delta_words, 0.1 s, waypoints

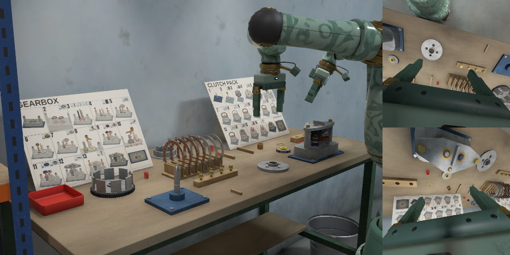R 465 255 1649, -43 90 -1, -35 -18 -92, 110. L 251 248 1361, -1 100 0, -74 0 -67, 110. Base. Camera 466, 0 22 98, 100 0 0

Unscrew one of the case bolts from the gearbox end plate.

R right 40 down 10 near 10 tipnear 5 cw 12 tipright 13 L away 1 tipaway 0 B500500500
